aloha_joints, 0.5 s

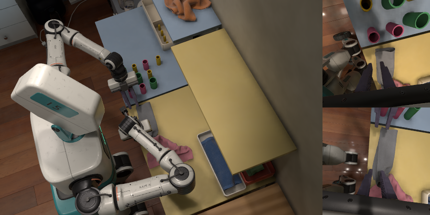R joints 90 10 -99 125 71 -75 31, 290 61 75, 15 23 -96, 99 -8 14, 24. L joints 60 86 -75 138 -90 62 -46, 301 228 68, 7 -38 -92, 99 -7 10, 25. Torso joints 304. Base. Camera 267 -600 1515, 9 46 -88, 93 -35 -9
[1.052, 1.502, -1.303, 2.405, -1.575, 1.084, -0.808, 0.19, 1.564, 0.173, -1.726, 2.175, 1.232, -1.308, 0.549, 0.19, 0.304, 0.000, 0.000, 0.000]

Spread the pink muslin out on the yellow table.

[1.087, 1.403, -1.274, 2.349, -1.522, 1.160, -0.784, 0.21, 1.571, 0.247, -1.708, 2.219, 1.271, -1.328, 0.633, 0.20, 0.304, 0.000, 0.000, 0.000]
